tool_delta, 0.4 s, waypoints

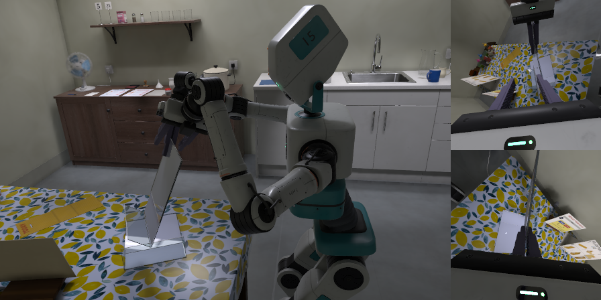R -225 457 1105, -28 87 -41, -86 -42 -29, 5. L -180 356 936, -50 68 53, 86 42 27, 60. Base. Camera 825, -2 38 92, 100 6 0

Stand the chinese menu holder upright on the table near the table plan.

R498502498497502500495 L503538520501500501500 B500500500
